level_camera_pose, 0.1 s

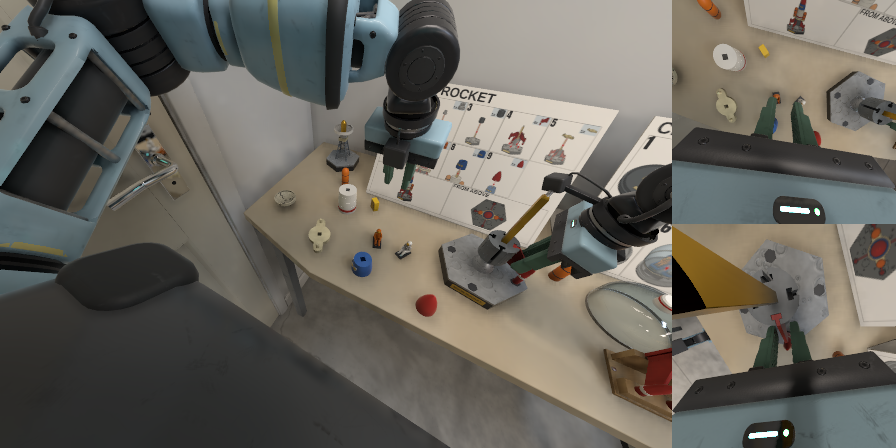R 342 355 218, -21 96 17, 63 0 78, 18. L 114 259 336, 13 97 22, 87 0 -49, 22. Base. Camera 442, 0 75 66, 100 0 0
R586589304479596517563500578018 L529565334513597522587500451022 B500500500

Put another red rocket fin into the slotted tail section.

R586585304479596517562500578018
